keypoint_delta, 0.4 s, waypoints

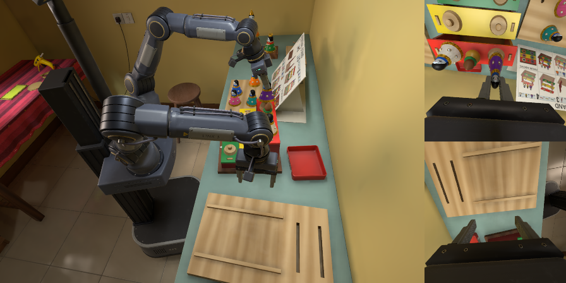R 59 649 433, 0 100 1, -97 0 25, 86. L 148 568 823, 34 94 -3, 9 0 100, 17. Base. Camera 1670, -9 72 69, 99 12 0

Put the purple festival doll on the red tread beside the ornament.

R500500500 L500518500499500496500500504 B500500500
